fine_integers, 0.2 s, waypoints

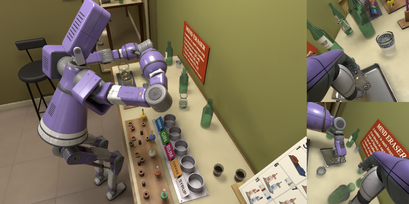R 429 -200 270, 1 0 -100, 94 33 1, 96, tips 15 -12 123, 21 106 124, 4 107 125, -13 107 122. L 590 -25 35, 0 0 -100, 12 99 0, 31, tips 15 -24 124, 24 -70 125, 7 -69 125, -10 -41 63. Base. Camera -255 -922 956, 49 54 -69, 71 -70 -4
42944,-19969,27020,18104,25613,47,9600,1487,-1191,12304,2138,10611,12408,370,10677,12522,-1298,10730,12171,59034,-2507,3525,-1883,-31319,65,3100,1522,-2372,12404,2355,-7013,12505,651,-6931,12528,-995,-4063,6254,0,0,0

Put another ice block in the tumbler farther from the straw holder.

42942,-19966,27020,18104,25614,46,9600,1531,-1174,12369,2139,10611,12422,377,10673,12482,-1293,10727,12174,59035,-2508,4025,-1882,-31320,66,1600,1602,-3819,12032,2255,-6235,12337,606,-6130,12257,-995,-4063,6023,3,4,0
